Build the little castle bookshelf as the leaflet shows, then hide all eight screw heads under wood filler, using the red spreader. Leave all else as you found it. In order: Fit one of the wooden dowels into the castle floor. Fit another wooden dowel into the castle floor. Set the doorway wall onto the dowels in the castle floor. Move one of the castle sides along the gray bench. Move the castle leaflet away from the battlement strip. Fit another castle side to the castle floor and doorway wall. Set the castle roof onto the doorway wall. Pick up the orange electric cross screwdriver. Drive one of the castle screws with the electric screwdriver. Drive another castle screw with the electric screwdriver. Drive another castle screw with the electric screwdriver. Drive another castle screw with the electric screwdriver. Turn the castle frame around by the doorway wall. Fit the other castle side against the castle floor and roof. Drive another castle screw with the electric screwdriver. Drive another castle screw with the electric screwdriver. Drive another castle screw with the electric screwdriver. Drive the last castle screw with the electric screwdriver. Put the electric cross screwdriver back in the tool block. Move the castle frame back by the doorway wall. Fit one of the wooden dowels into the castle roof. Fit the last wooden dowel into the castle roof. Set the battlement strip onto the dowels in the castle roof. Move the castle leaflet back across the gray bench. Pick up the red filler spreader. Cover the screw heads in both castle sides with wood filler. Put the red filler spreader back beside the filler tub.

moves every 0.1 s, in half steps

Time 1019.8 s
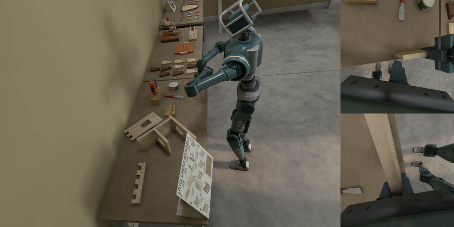C543 R516823677500600500599500490019e564771735 L513800636480592534541477588000e492734552

R500500500
hold
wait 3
R500482500
R500462502498502500500
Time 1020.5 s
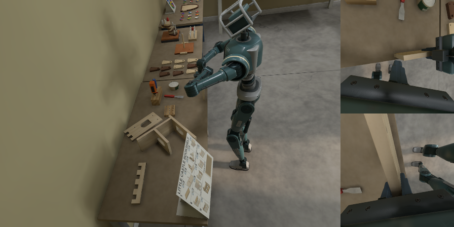C543 R516821677500600499599500490018e564770735 L513800636480592534541477588000e492734552

R504438510498510502500
R509424519497518505500
R513420526495526507500
R516422532495532509500
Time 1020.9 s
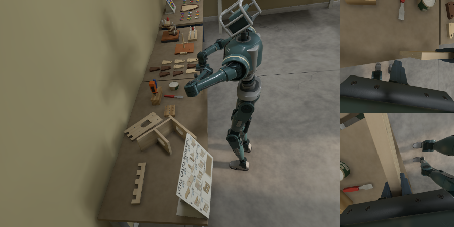C543 R518806682496600496597503474018e566766740 L513800636480592534541477588000e492734552

R516426532493534509500
R516424534493534507500e523460539
R516424534493534507500e522448543
R514424534495534509500e522452537
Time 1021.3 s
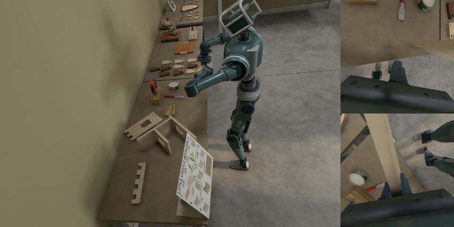C543 R522790689488599493586507450018e572759748 L513800636480592534541477588000e492734552

R514424534495534509500e526454534
R516426534493534507500e530446535
R516428534493532507500e532446533
R514432532495530507500
